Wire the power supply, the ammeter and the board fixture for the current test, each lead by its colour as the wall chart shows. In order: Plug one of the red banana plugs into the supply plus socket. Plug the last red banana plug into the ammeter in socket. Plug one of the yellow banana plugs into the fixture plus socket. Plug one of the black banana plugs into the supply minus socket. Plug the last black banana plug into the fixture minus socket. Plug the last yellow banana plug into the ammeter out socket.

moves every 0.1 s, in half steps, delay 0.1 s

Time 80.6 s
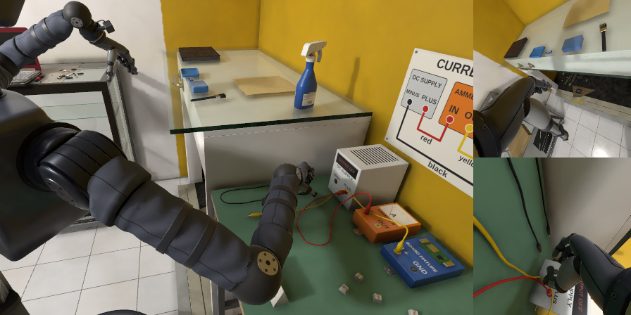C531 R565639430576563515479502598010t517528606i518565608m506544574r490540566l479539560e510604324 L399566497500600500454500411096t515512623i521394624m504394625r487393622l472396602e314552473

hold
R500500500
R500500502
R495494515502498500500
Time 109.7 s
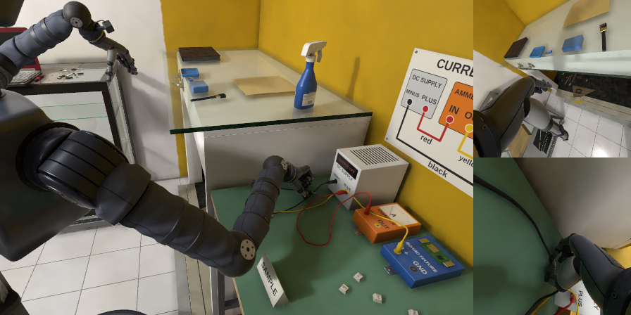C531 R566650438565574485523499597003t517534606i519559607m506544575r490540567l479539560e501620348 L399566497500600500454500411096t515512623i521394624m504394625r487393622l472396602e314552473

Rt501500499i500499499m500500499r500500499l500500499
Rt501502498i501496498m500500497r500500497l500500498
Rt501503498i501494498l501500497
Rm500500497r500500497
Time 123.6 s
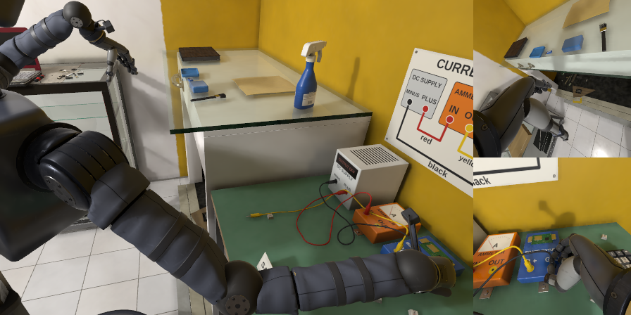C531 R610640357509577563599500487004t517531607i519557608m507544574r490540566l479539559e503614324 L399566497500600500454500411096t515512623i521394624m504394625r487393622l472396602e314552473

Rt502517490i503485489
Rt502516491m500500497r500500497l501501497
Rt502516492i503484490m500500497r500500497
Rt501511495i502488493m500500497r500500497l500500498
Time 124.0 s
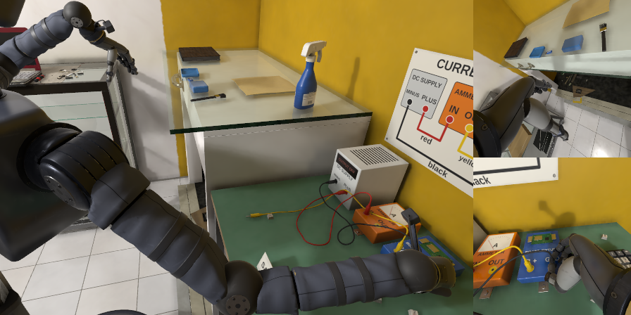C531 R610640357509577563599500487001t518534606i519557608m507544571r490540563l479539556e503614324 L399566497500600500454500411096t515512623i521394624m504394625r487393622l472396602e314552473

Rt500507497i501491496m500500497r500500497l500500498
Ri501491495m500500497l500500498
R498506500m500500497r500501497l500501498
R498512498m500500497l500501498
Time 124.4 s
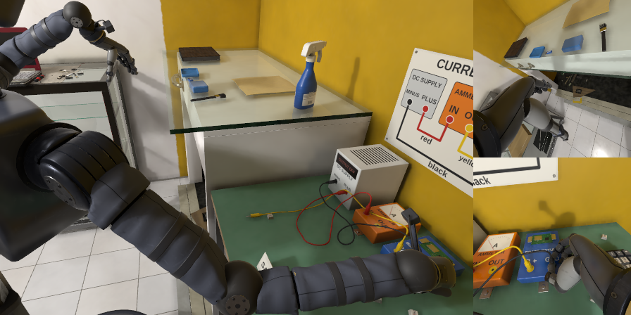C531 R610640357509577563599500487001t518534606i519557608m507544567r490540559l479540554e503614324 L399566497500600500454500411096t515512623i521394624m504394625r487393622l472396602e314552473

R496516499t501509495i502490494m500500497
R496520499498500502500t501511495i502488493m500501498r500501499l500501499
R498520500t501512494i502487492l500501499
Rt501514493i501485490r499501499
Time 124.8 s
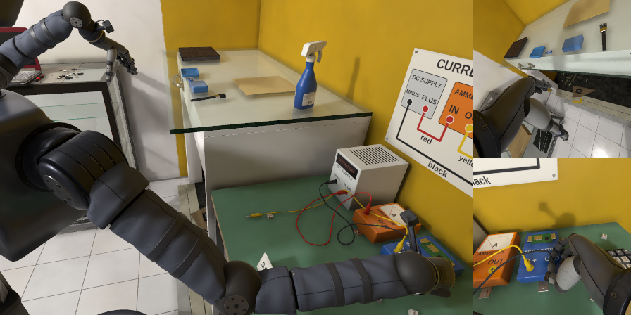C531 R610640357509577564599499486001t518534606i521557608m507544563r490541557l478541552e503615324 L399566497500600500454500411096t515512623i521394624m504394625r487393622l472396602e314552473

Rt502515492i503483489r499501499
Rt502517491i504482488r500502499
hold
hold
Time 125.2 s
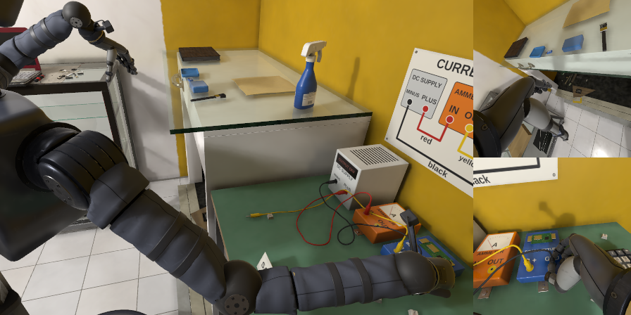C531 R610640357509577563599499486001t518534606i518557608m507545563r490542556l478542551e503615324 L399566497500600500454500411096t515512623i521394624m504394625r487393622l472396602e314552473

R498510500
R498506500
R498502500
hold
R498500498
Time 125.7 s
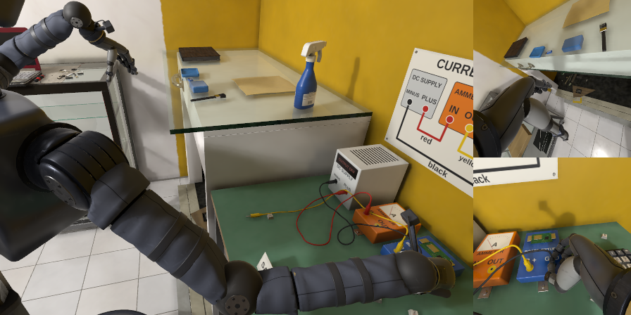C531 R610640357509577563599500487001t518534606i519557608m507545563r490543556l478542551e503615324 L399566497500600500454500411096t515512623i521394624m504394625r487393622l472396602e314552473

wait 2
Rt501509496i502490494
R498500498t500500499i500499500
R498498498t500498500i500501500
R498498498t500496501i499503500
R498498498t500496501i500504500
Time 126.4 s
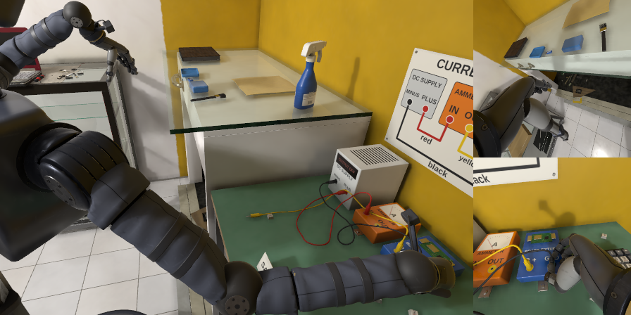C531 R610640357508577563599500487003t518533606i519559609m507545563r490543556l478542551e503615324 L399566497500600500454500411096t515512623i521394624m504394625r487393622l472396602e314552473

R499496496t500496500i499507499m500499503r500499502l500499501
R500488490i499505499m500500506r500496504l501497503
R496480482t499499500m500500506r500499505l501498505
R489468476500496500500m500500506r500499503
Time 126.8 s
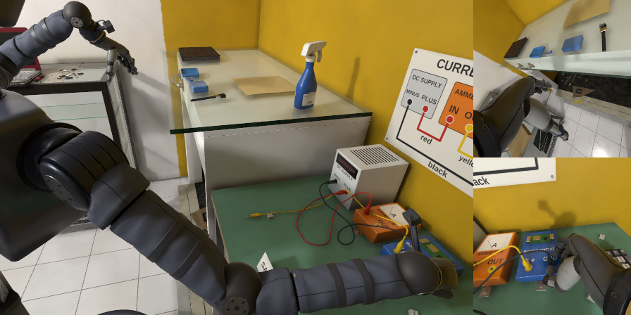C531 R610638355508577563599500487011t518529606i518565608m507544567r490540559l479539553e503614323 L399566497500600500454500411096t515512623i521394624m504394625r487393622l472396602e314552473

R480456476500490500500i500499500m500499505r500500502l500500502
R455452491498478500500r500500502l500500502
R429454513496464501500m500500502r500500502
R413456531496454501500r500500502l500500502
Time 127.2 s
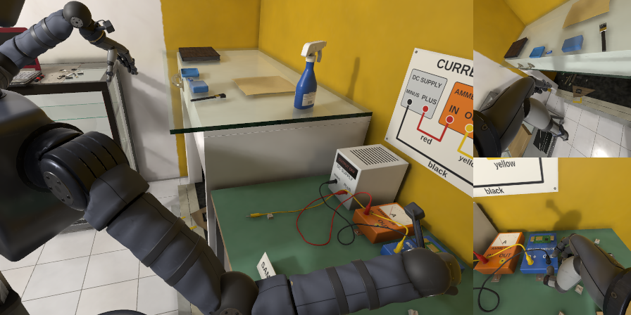C531 R602629352501578563600500499010t517529607i517565608m507543573r490541562l478539557e501614318 L399566497500600500454500411096t515512623i521394624m504394625r487393622l472396602e314552473

R406458539498446500500r500500502l500500502
R405460543498440498500r500500502
R405462545496438499500r500500502l501500501
R407466545496438499500
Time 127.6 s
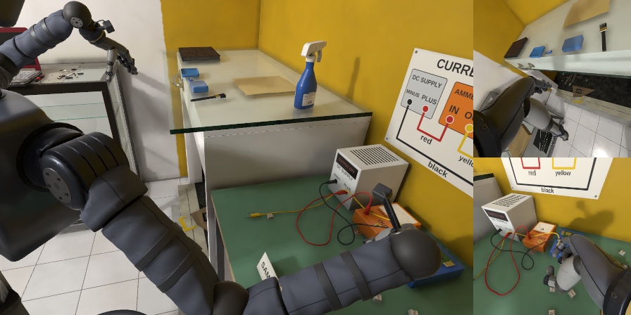C531 R581620361477580556592499539010t517529607i518565608m507544574r490541565l478539559e498615314 L399566497500600500454500411096t515512623i521394624m504394625r487393622l472396602e314552473

R411470544498438498500
R414476547498438498500
R415482551498438498500
R418490557498440498500e514486507
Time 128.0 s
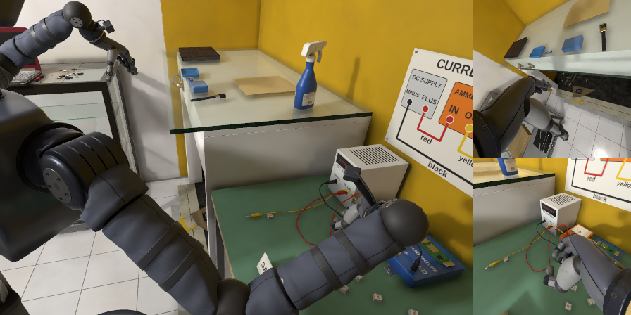C531 R560614370457582537565500576010t517529607i518565608m507544574r490541566l479539559e500613314 L399566497500600500454500411096t515512623i521394624m504394625r487393622l472396602e314552473

R421498560500440498500e518476496
R422508564500438498500e521466491
R422516566499440496500e523468503
R425524571501440496500e522482526
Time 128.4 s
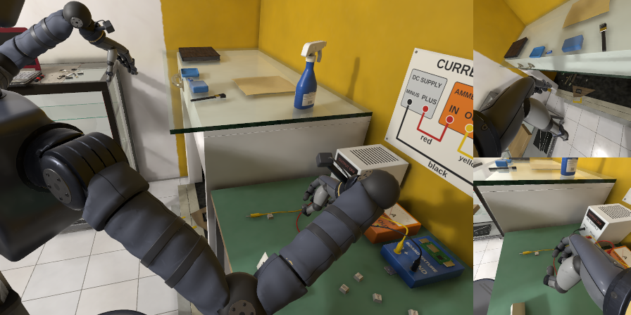C531 R542615383447584512524501597010t517529607i518565608m507544574r490541566l479539559e503608314 L399566497500600500454500411096t515512623i521394624m504394625r487393622l472396602e314552473

R427534577502440498500
R430546583502442498500
R436554583501444496500e517508576
R446568573503448497500e512508573
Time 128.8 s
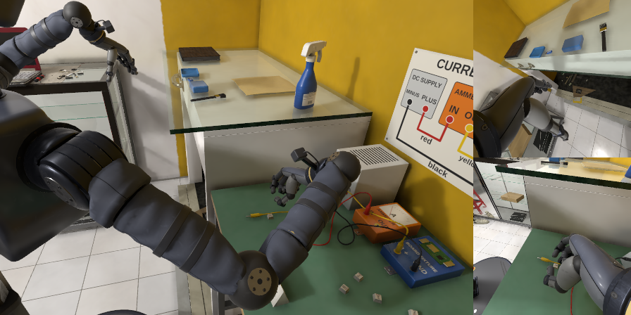C531 R528622397448585491484500599010t517529607i518565608m507544574r490541566l479539559e508606323 L399566497500600500454500411096t515512623i521394624m504394625r487393622l472396602e314552473

R460578554503456497500
R478572529502472498500
R492554512502486498500
R498528502
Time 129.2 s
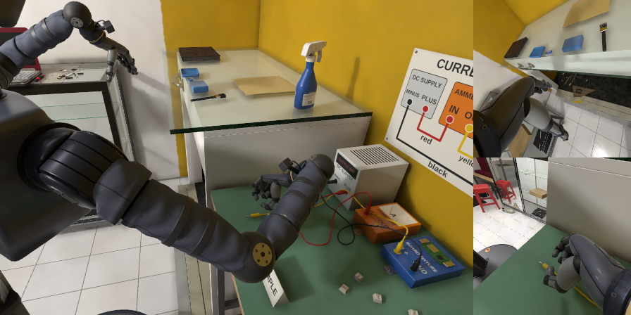C531 R519639408456586475452500588010t517529607i518565608m507544574r490541566l479539559e509609337 L399566497500600500454500411096t515512623i521394624m504394625r487393622l472396602e314552473

hold
R500500498500500500500
hold
R500502500
R494512499
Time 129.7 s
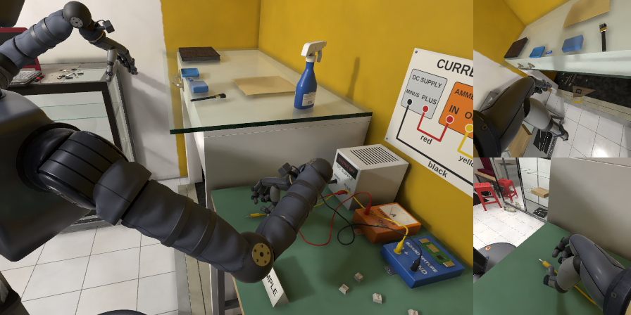C531 R519641408456587475451500587010t517529607i518565608m507544574r490541566l479539559e509610338 L399566497500600500454500411096t515512623i521394624m504394625r487393622l472396602e314552473

R489524496
R489530496
R491532498
R496530499
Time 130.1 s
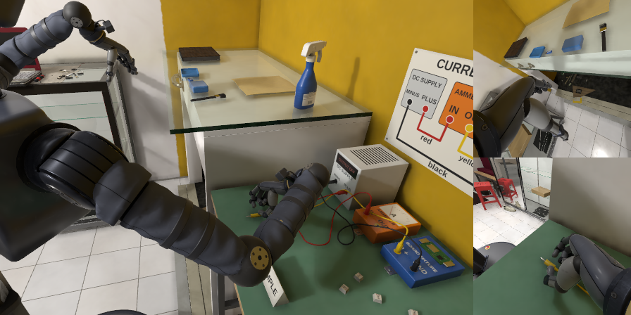C531 R518646408457587475451500587010t517529607i518565608m507544574r490541566l479539559e507612337 L399566497500600500454500411096t515512623i521394624m504394625r487393622l472396602e314552473

R500524500
R500516500
R500510500
hold
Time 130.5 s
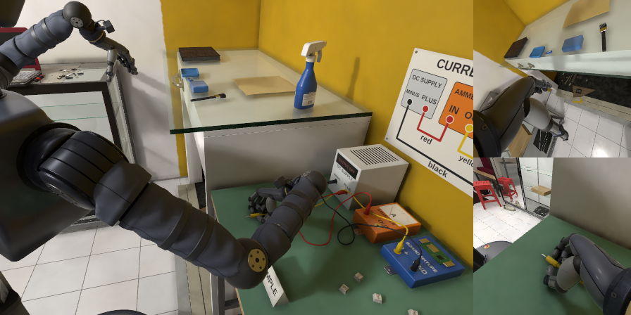C531 R517651408456586475451500587010t517529606i518565608m507544574r490541566l479539559e506614337 L399566497500600500454500411096t515512623i521394624m504394625r487393622l472396602e314552473

hold
hold
Rt500504500i501496500
Rt500505500
Ri500495500
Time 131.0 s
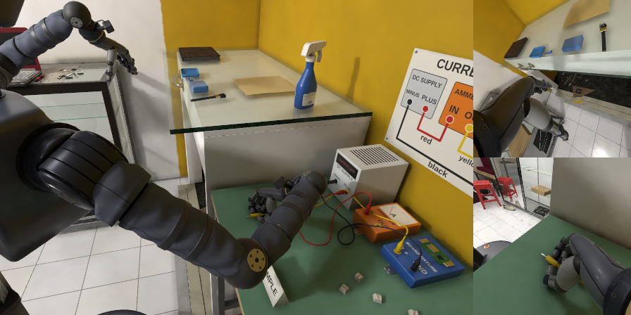C531 R517651408457587475451500587008t518530606i518563607m507544574r490541566l479539559e506614337 L399566497500600500454500411096t515512623i521394624m504394625r487393622l472396602e314552473

Ri500496500
Ri500496500
Rt499497500i500500501
Rt499500499i500499499
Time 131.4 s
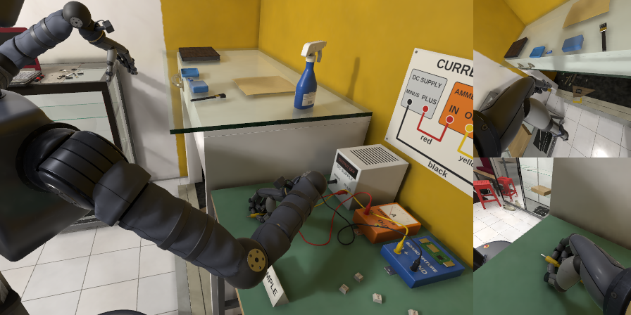C531 R517651408457587475451500587003t518533606i518559607m507544574r490541566l479539559e506614337 L399566497500600500454500411096t515512623i521394624m504394625r487393622l472396602e314552473

Rt500503498i501497498m500500497r500500497l500500498
Rt500505498i501496498
Rm500500497r500500497l501500497
Rt500504499i501495499m500500497r499500497
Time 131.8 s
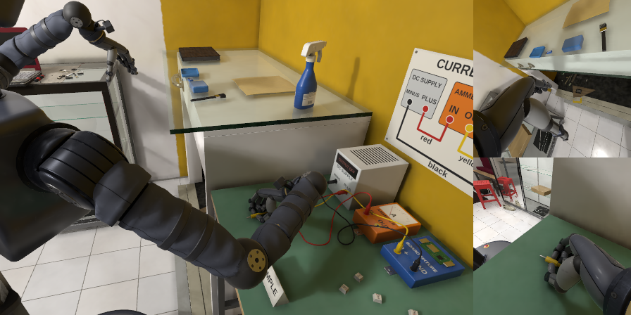C531 R517651408457587475451500587001t518534605i519558606m507544571r491541563l479539557e506614337 L399566497500600500454500411096t515512623i521394624m504394625r487393622l472396602e314552473

Rm500500497l501500498
Rt500504499i500494498m500500497r500500497l500500498
Rt500505499i500494498m500500497l500500498
R500496500t501508497i501491496m500500497r500501497l500500498
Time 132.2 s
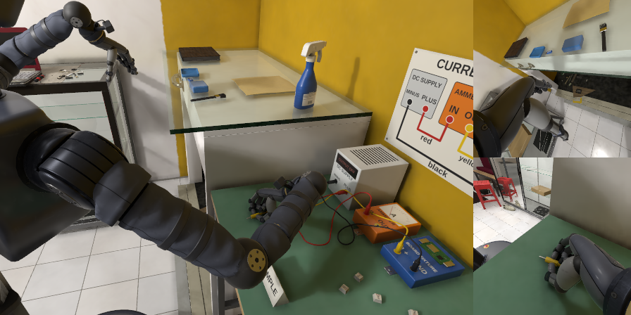C531 R517651408457587475451500587001t518535605i519557607m507544567r490540560l479539554e506614337 L399566497500600500454500411096t515512623i521394624m504394625r487393622l472396602e314552473

R504480499t502514493i503487492l500501498
R508458500t502512494i503488493m500501498
R512440499503500495500t501507497i501493496m500501498r500501498l500501499
R520428500506500489500t501506497l500501499
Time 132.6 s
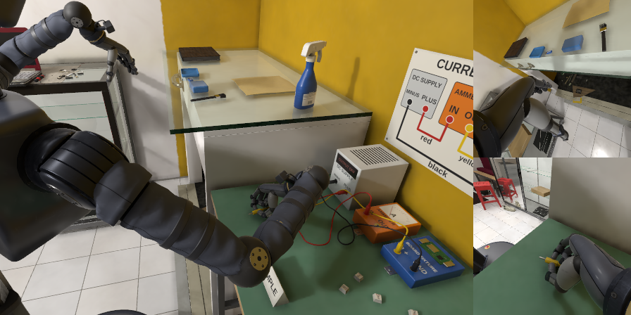C531 R518647408456587475451500587000t517535605i518556607m507544565r490541558l479540552e507612337 L399566497500600500454500411096t515512623i521394624m504394625r487393622l472396602e314552473

R531420500509500484500r500501499
R537414500512500481500m500500499r499501499l500501499e529448483
R537414500512500481500e529442481
R537414500514502479500
